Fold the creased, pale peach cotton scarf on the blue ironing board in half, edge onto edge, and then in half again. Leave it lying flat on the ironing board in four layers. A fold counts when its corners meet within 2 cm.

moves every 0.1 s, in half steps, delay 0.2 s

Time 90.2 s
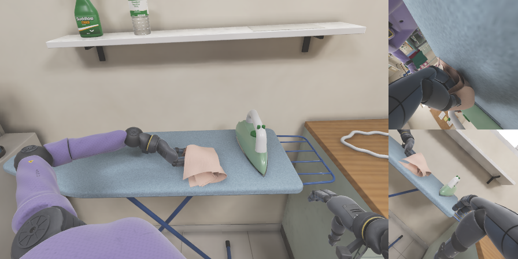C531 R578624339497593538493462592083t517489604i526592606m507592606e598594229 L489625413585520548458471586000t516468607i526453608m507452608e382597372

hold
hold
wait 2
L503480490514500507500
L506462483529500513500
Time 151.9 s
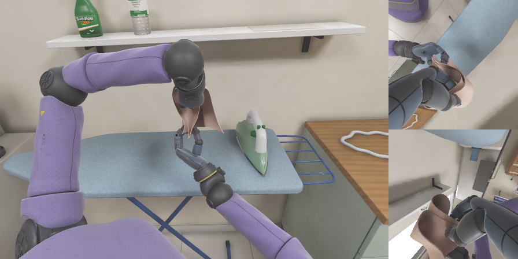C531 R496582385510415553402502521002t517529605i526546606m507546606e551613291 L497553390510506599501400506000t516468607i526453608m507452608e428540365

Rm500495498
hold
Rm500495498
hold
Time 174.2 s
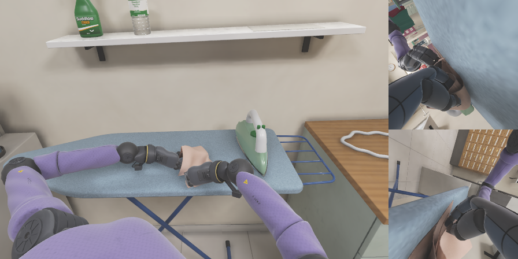C531 R497631392478546586405509471000t517536605i526542606m507542606e550604293 L485627413559524577424484563000t516468607i526453608m507453608e375603366

R502500488 L495496506
R502500488 L495496506
hold
R501502494
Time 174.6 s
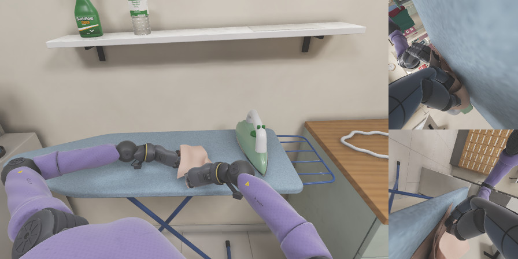C531 R498631390478546586405509471000t517536605i526542606m507542606e552604292 L484627415559524577424484563000t516468607i526453608m507453608e375603366

hold
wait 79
R500488496496500503500
R502476496495504506500
R500478500490510515500
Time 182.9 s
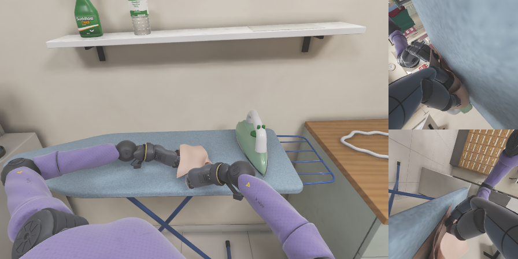C531 R498631390478546586405509471000t517536605i526542606m507542606e552604292 L484627415559524577424483563000t516468607i526453608m507453608e375603366

R501490503485514524500
R502496505484516528500 L502498496
R502496505484516528500t501507498i500497498m500499499
R500496504484516528500t500502499i500500499m500501500
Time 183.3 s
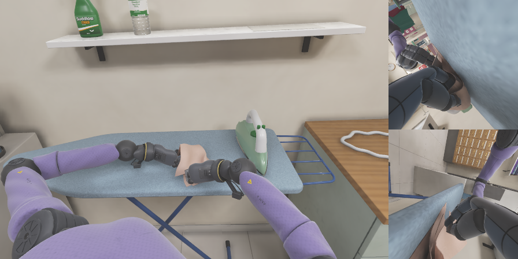C531 R498628391478552583402491480000t517536605i526542606m507542606e552604292 L484627416559524577424483563000t516468607i526453608m507453608e375603366

R501496503484516528500t500501500i500501500m500502500
R503496504484516528500t500501499
R503496504484516528500t500503499i500498499m500499500
R500500504483516525500
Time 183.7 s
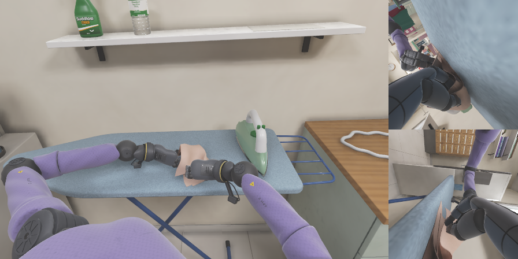C531 R498628393477557579405470494000t517535605i526544607m507544607e551607292 L484627416559524577424483563000t516468607i526453608m507453608e375603366

R501504503485514524500m500499499
R502510501493508514500
R501514498497504505500
R499508497
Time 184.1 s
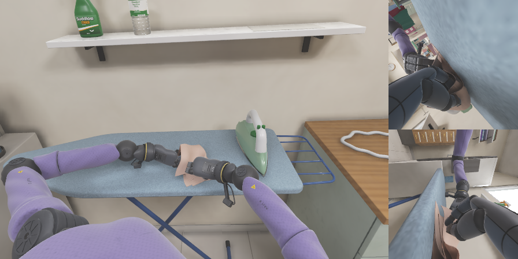C531 R499630394475561575411455506000t517535605i526544606m507544606e551610292 L484627416559524577424483563000t516468607i526453608m507453608e375603366

hold
Rt501505498i500495498m500497499
Rt501509497i500492497m500495499
Rt501512496i500491496m500494498
R500500496m500495498
R500502496
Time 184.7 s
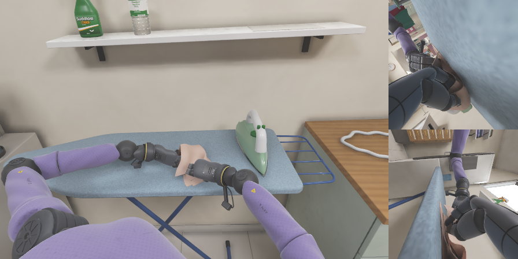C531 R499632394475561575411455507000t517536605i526542606m507542606e551611291 L484627416559524577424483563000t516468607i526453608m507453608e375603366

hold
Ri500492496
R503500490
R504502484
R505500482
